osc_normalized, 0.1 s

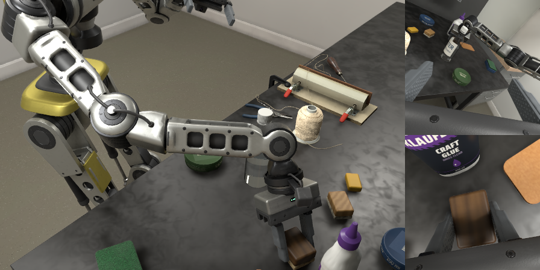R 642 -413 18, 31 -39 -87, -77 -64 0, 47. L 358 95 242, 37 -91 -17, -83 -41 38, 110. Camera 573 -889 649, -18 76 -63, 97 24 1

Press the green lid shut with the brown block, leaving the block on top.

[-0.016, 0.000, 0.070, 0.000, 0.000, 0.000, 0.34, 0.000, 0.000, 0.000, 0.000, 0.000, 0.000, -1.00]
